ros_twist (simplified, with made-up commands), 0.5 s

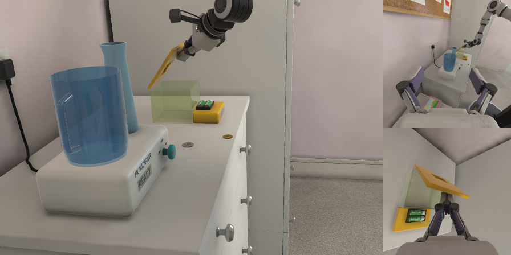R 581 -453 970, 68 -47 -57, 12 -69 71, 0. L 519 368 1175, 36 -93 -8, -93 -37 4, 96. Camera 318 572 1143, 23 -92 -33, -97 -22 -6

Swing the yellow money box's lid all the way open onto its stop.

right_twist: {linear: {x: 0.078, y: 0.011, z: 0.043}, angular: {x: 0.64, y: 0.08, z: -0.31}}
right_gripper: {position: 0.000}
left_twist: {linear: {x: 0.000, y: 0.000, z: 0.000}, angular: {x: 0.00, y: 0.00, z: 0.00}}
left_gripper: {position: 0.096}
